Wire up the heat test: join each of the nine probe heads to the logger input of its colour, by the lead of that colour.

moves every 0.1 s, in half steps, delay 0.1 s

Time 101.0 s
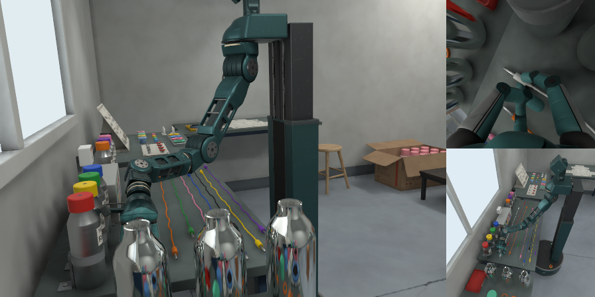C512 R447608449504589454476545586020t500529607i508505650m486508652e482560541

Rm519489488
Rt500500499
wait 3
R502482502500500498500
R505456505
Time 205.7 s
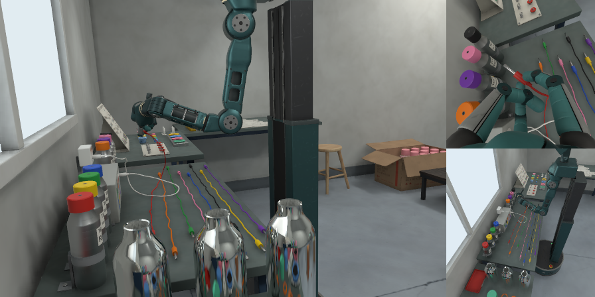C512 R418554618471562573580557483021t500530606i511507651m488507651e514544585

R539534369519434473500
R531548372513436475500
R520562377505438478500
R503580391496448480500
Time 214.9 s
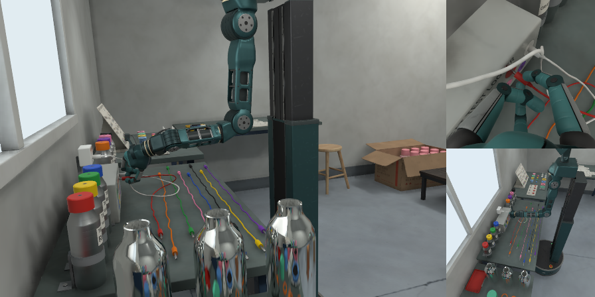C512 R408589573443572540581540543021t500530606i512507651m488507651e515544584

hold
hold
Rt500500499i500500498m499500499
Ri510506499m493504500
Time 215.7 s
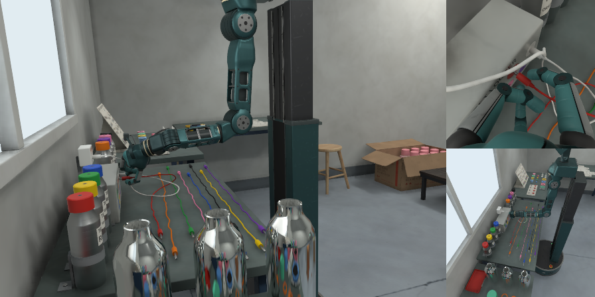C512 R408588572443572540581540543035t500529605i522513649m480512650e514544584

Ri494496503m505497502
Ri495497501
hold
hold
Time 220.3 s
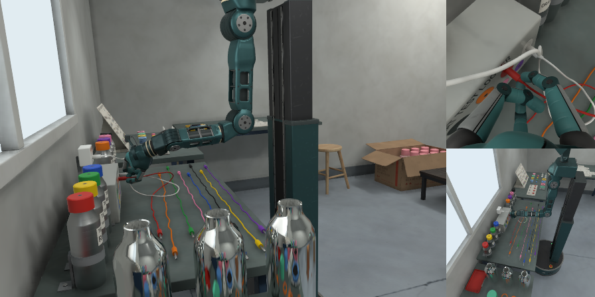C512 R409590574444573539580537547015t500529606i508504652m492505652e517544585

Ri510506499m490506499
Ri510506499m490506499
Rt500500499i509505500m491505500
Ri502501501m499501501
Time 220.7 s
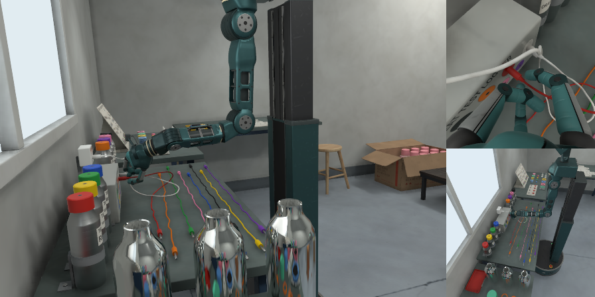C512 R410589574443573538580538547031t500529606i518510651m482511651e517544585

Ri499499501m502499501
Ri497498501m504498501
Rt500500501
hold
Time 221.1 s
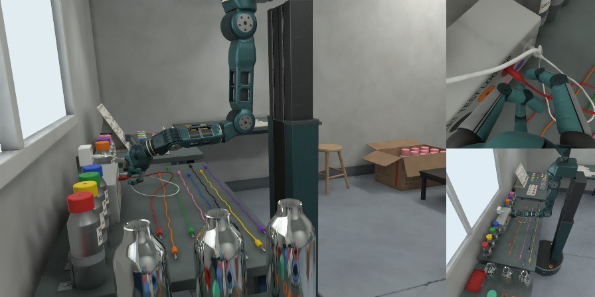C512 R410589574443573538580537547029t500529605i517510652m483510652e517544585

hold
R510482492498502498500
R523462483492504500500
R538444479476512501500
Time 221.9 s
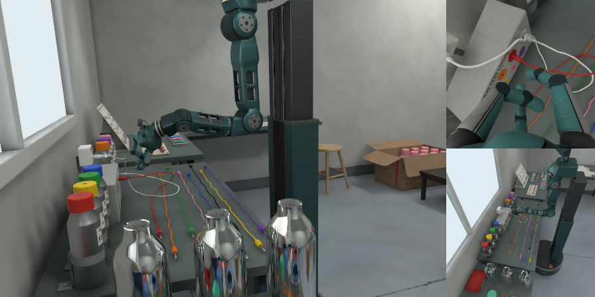C512 R422573567447583515585552512027t500530606i516509652m484509652e526544589

R540470477429532493500
R535480472430532489500
R532488468429532485500
R529494465429532483500
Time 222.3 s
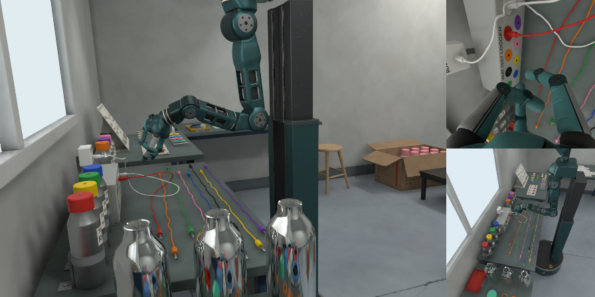C512 R430568561452586485585543471027t500530606i516509652m484509652e530543591

R527498463430532480500
R522502460432532478500
R520506459433532474500
R517506457434532471500
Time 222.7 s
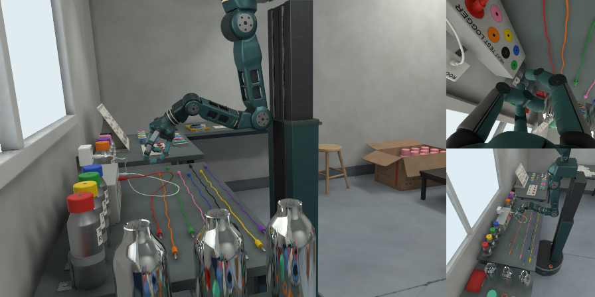C512 R436568551456575450576501435027t500529606i516509652m484509652e533543591

R515506458436534469500
R513506458437534467500
R513506456437534467500
R511504457439536464500
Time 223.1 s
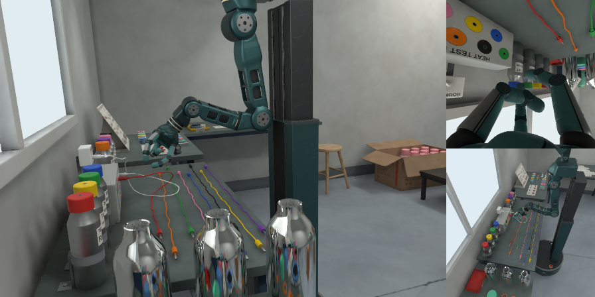C512 R438569541455555430553453429027t500530606i516509652m484509652e534543591

R513506456440536460500
R511504455442536458500
R511506457445534457500
R511506457449534454500
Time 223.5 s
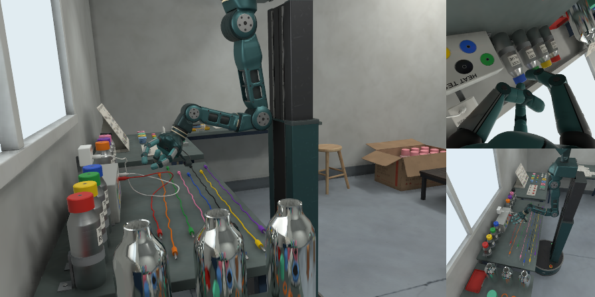C512 R440570531449537422516415449027t500529606i516509652m484509652e533543591

R513508458450536450500
R512510463452536447500
R513514464455536446500
R511516467459534443500
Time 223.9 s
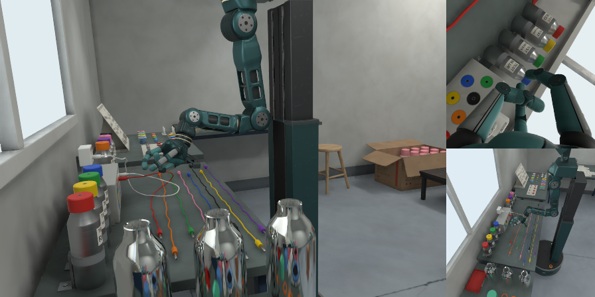C512 R443572522440530426472405485027t500530606i516509652m484509652e532543592

R511516467462534441500
R510518471466536438500
R510520473469536435500
R511520475471536435500
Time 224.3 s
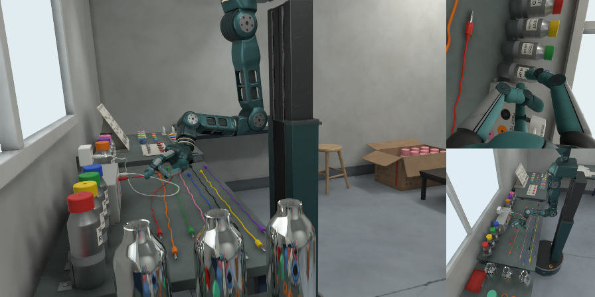C512 R445576516436539434434428521027t500530606i516509652m484509652e528544590

R511520477476534436500
R510522479477534433500
R508524482481536432500
R507526484485536432500
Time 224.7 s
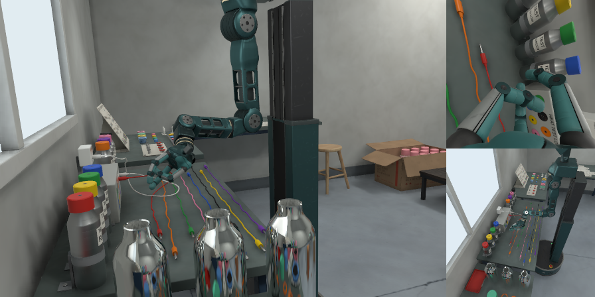C512 R447581512443557441419471550027t500530606i516509652m484509652e523544588

R507526484487536431500
R509526486489536431500
R510526488491536430500
R509528486495536429500
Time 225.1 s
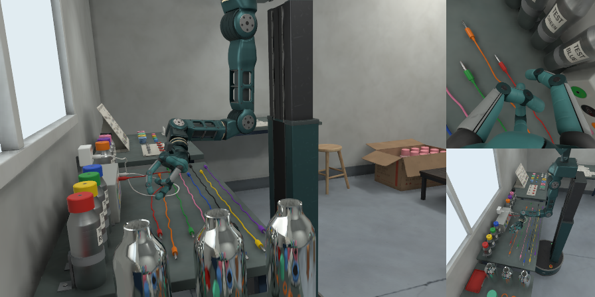C512 R450587509463577448432516572027t500530606i516509652m484509652e516544584

R507530484496534433500
R504536483496528444500
R502540481498524453500
R501536485500514471500
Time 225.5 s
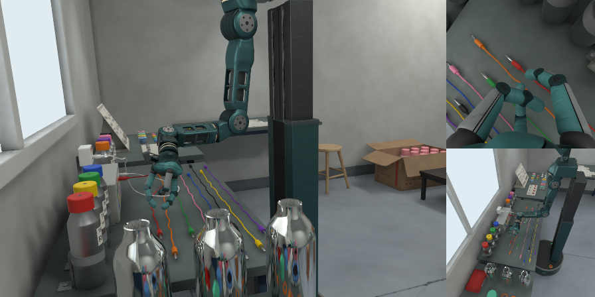C512 R451595505488586451462542583027t500529606i516509652m484509652e509544580

R500530490499506488500
R499518494499502496500
R500508498
hold
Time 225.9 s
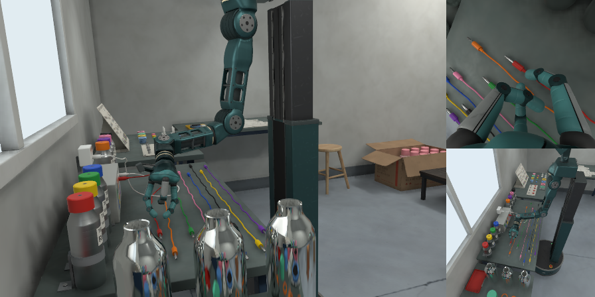C512 R451599503492587451467544583027t500530606i516509652m484509652e506543578

hold
hold
R490512482509498476500
R484524465514496454500
R488524464511496465500
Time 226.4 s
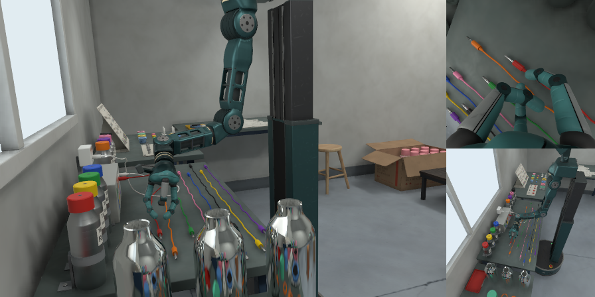C512 R450601501502589454472545585027t500529606i516509652m484509652e496540572

R501524475
R505522487502500498500
R507516492
R503514495
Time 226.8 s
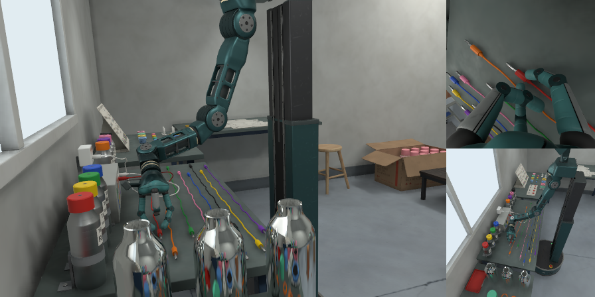C512 R450606496513589457476545586027t500530606i516509652m484509652e491538568

R499512496
R498510498
hold
Ri500500501
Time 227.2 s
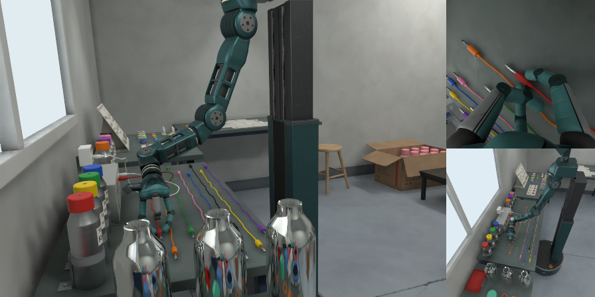C512 R450608495513589457476545586027t500530606i515509652m485509652e490537567

Rm500500501
Ri501501502
Rm499501502
Ri492495500m509495500
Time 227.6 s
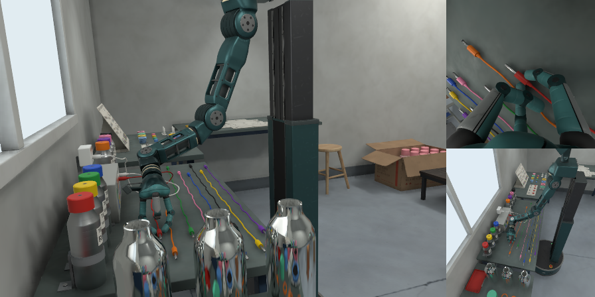C512 R450608496513589456476545586026t500530606i515508652m485509652e490537567

Ri479488487m521488487
Ri481489487m519489487
Ri482491487m517491487
Ri483491488m516492489
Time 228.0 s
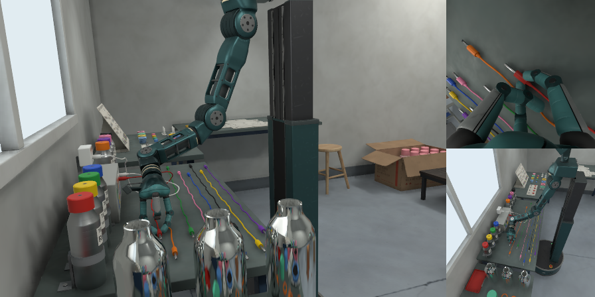C512 R450609496513589457476545586021t500530606i512507652m488507652e490537567

Ri483491489m516492490
Ri483491489m516492490
hold
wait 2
R498478498
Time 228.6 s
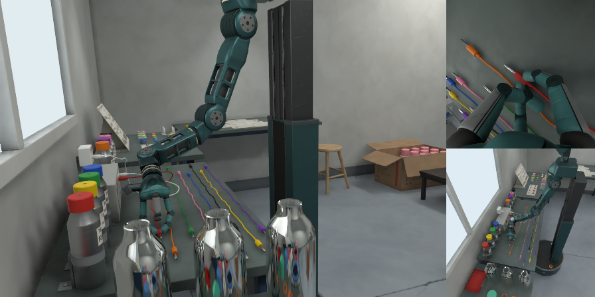C512 R450609496513589457476545586021t500530606i512507652m488507651e490537567

R497454497498496502500
R501426485498488509500
R507408474497476515500
R510398453494460528500
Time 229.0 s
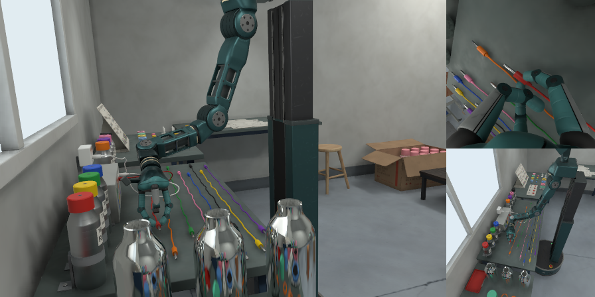C512 R450600494512589457471545585021t500529607i512507652m488507651e492538568

R506400433492446539500
R493404424490442549500
R479404423490446556500
R469406425493450561500
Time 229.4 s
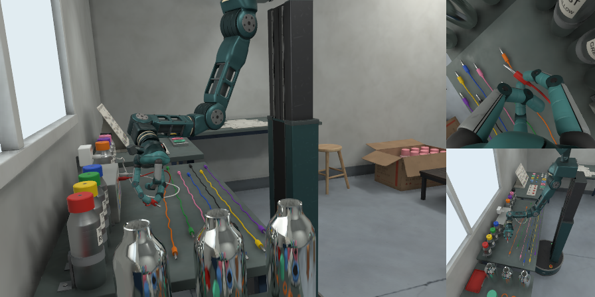C512 R450576480500589454428532562021t500530606i512507652m488507651e487533558

R464410428498454564500
R462416429504458565500
R464422428509462568500
R468426429513466571500
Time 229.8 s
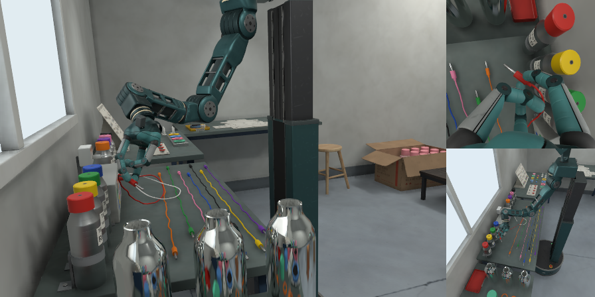C512 R441557464474583451406491533021t500530606i512507652m488507651e482524544

R473430432518470572500
R476438438522474571500
R475450444524478571500
R475468450525476568500
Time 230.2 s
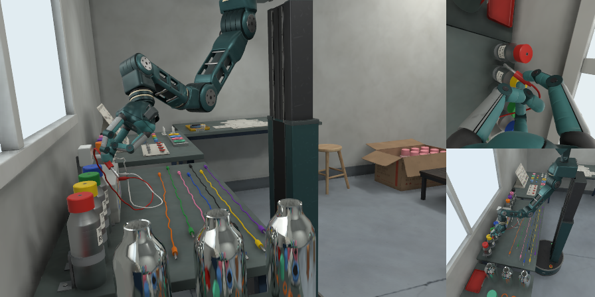C512 R434544452448571453416446511021t500529606i512507652m488507651e484516533

R474488455524472564500
R475506460522472555500
R479518468520476543500
R483524477514484526500
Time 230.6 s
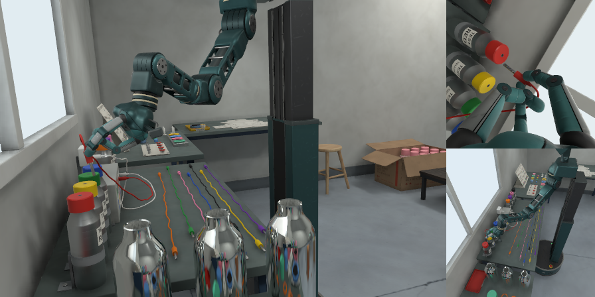C512 R428540441428549451453414482021t500530606i512507652m488507651e489510523

R485522487507492513500
R490512494
R496506499
R498502500500500500500
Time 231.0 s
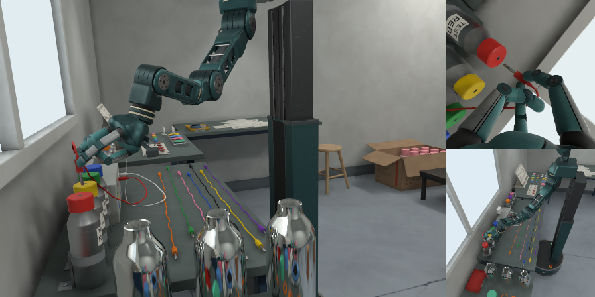C512 R425544438426545450462411475021t500529607i512507652m488507651e489508522

hold
hold
hold
hold
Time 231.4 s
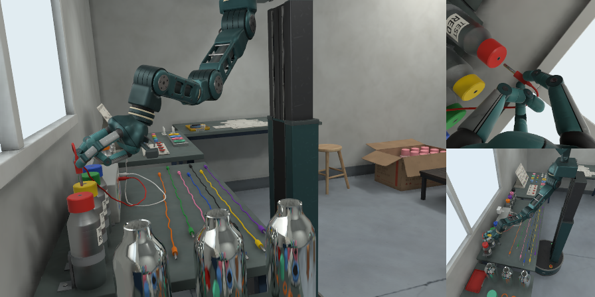C512 R425544438427545450462411475021t500530606i512507652m488507651e489508522

hold
hold
hold
R495510497
